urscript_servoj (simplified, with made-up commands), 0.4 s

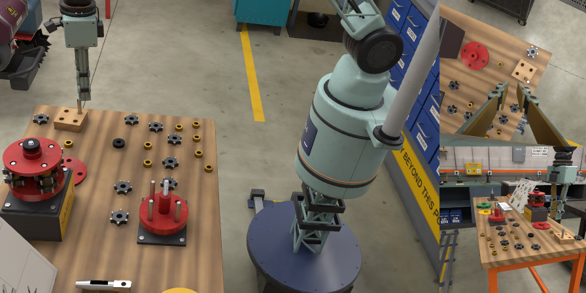R joints -6 43 91 1 46 -10, 864 97 150, -1 1 -100, 26 -96 -2, 26. Torso joints 164. Camera 615 1255 924, -11 -77 -63, -99 4 13
servoj([-0.1106, 0.7527, 1.5953, 0.0200, 0.8048, -0.1714])
rq_move(218)
set_torso([0.164])

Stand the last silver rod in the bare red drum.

servoj([-0.0601, 0.7973, 1.5546, 0.0014, 0.7895, -0.2074])
